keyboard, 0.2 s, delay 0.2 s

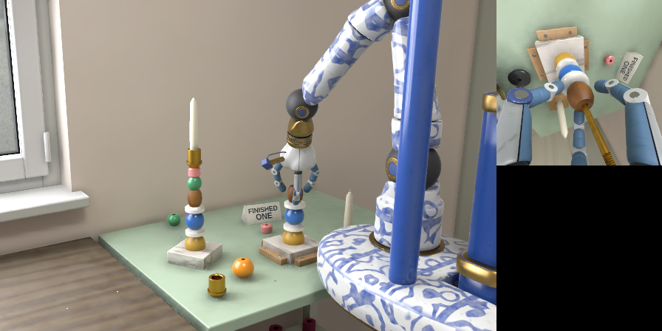R 125 444 1423, 0 94 35, 1 -35 94, 52, tips 0 -34 146, 30 17 147, -30 17 147. Base. Camera 613, 0 26 97, 100 -1 0

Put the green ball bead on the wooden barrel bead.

> a1 r18 w1 index -1 0 0
